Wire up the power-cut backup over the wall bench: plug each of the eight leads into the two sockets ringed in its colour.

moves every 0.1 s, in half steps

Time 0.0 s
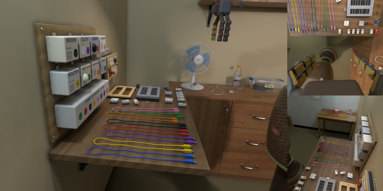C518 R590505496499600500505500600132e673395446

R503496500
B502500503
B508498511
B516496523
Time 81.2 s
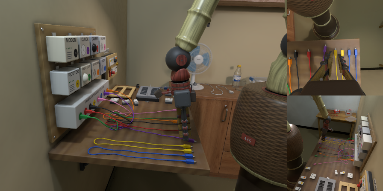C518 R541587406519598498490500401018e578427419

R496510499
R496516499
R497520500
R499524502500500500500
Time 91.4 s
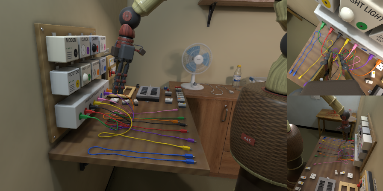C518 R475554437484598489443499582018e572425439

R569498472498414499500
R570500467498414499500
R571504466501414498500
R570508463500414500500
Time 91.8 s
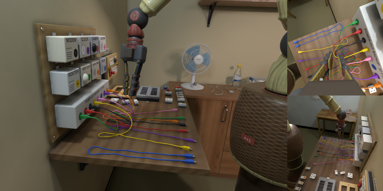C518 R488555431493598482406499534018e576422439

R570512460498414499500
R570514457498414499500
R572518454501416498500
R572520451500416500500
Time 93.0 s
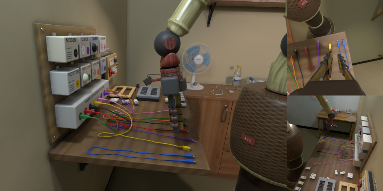C518 R532576397519598496478500403018e580425417

R548552463500474500500
R534542478500488500500
R522528491497496500500
R511514498
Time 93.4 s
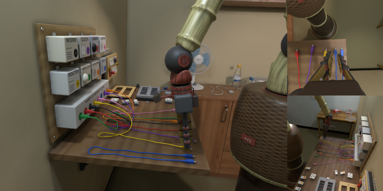C518 R539586391519598499490501400018e579429411

hold
hold
hold
hold
R500498503
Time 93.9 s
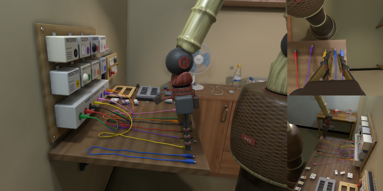C518 R540587391519598498490500401018e579430411

R501498506
hold
hold
hold
R499502502
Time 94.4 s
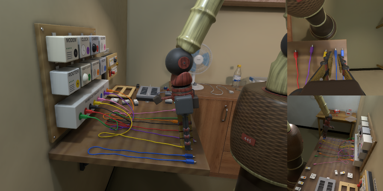C518 R540587391519598498490500401018e578430411

R494508501
R494516501
R496520502502500501500
R499524502
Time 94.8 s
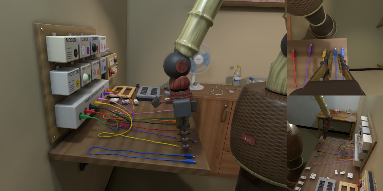C518 R538590391519598498490500401018e576432410

R502526501
R503524502
R502516501
R502506501
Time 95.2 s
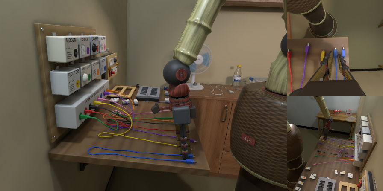C518 R538596391519598499490500401018e574436409

R502500501
R502500501500500500482
hold
hold
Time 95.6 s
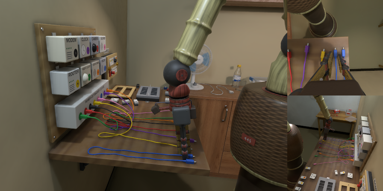C518 R538596391519598499490501401018e574436409

hold
hold
hold
hold
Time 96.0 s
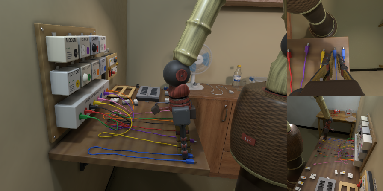C518 R538596391519598499490501401011e573436409

hold
hold
hold
hold
hold
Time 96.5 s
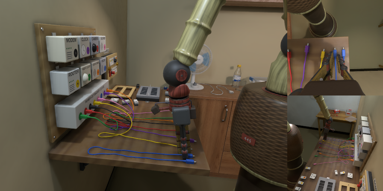C518 R538596391519598499490501401011e573436409

R502480501
R499458502
R494428505
R490408513
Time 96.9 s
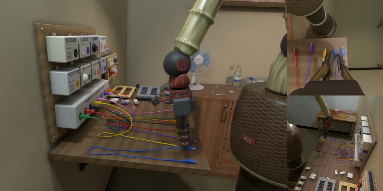C518 R537586391518598499490500401011e577431411

R477388520498508499500
R464380531500520497500
R454386541501540498500
R448400549501558498500
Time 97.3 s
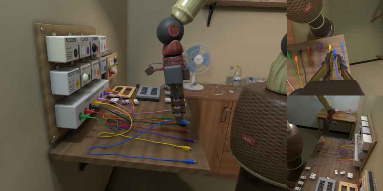C518 R530563398518598494470500405011e586419418

R449420552500572500500
R450436553500580500500
R453452552501582498500
R453462552501584498500
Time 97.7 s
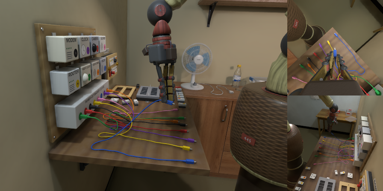C518 R519551409513598485424500436011e589414427

R456472552502584501500
R460480553502584501500
R462484554502584501500
R460488553502584501500
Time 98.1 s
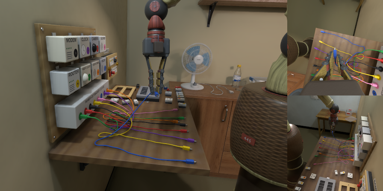C518 R511547420502598480400501491011e590413434

R459494554502584501500
R461500556502582501500
R461504556502584501500
R461508556502584501500
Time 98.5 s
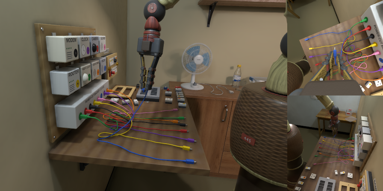C518 R502548432491598483413501549011e589413438

R461512558502584501500
R459516562502582501500
R456522565502582501500
R454528565502582501500
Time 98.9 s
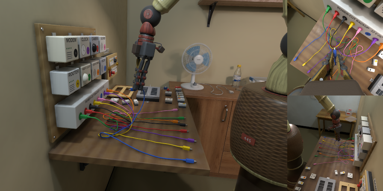C518 R492553445483598491455501589011e585416442

R447536568502580501500
R440540570502574501500
R432546567502560501500
R426548562503544502500
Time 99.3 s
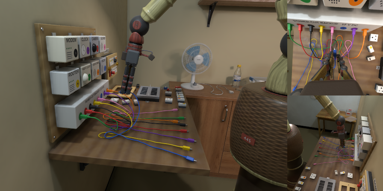C518 R481561458481598498498501600011e574425446

R430542547503524502500
R437532530
R454518515
R469510504502500501500
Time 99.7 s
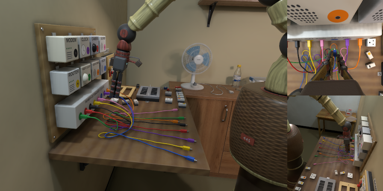C518 R466569466481598502509500600011e563436450

R486502499
hold
R503496500
hold
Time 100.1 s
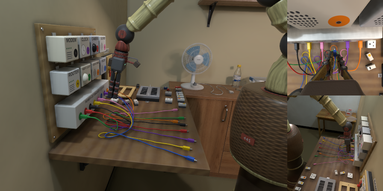C518 R465569466481598502509500600011e562438450

hold
hold
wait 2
R504494495
hold
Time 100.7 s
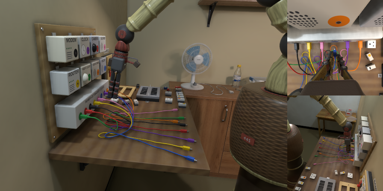C518 R465569465481598502509500600011e562438450

hold
hold
R489496502499500502500
R476496502
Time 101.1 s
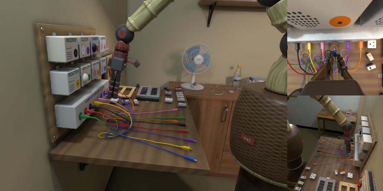C518 R464569465480598502509500600011e562439450

R473496502
R479496502500500503500
R483494500
R483492500501500506500
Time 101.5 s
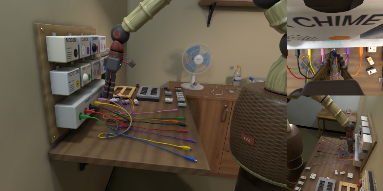C518 R459570466480598502509500600011e559442450

R477492500
R470492500500498507500
R470490500501498508500
R472490501
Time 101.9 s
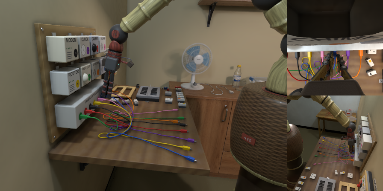C518 R457570466480598501509500600011e557444450

R470490500
R473490500
R481490498500500507500
R492492497499500504500
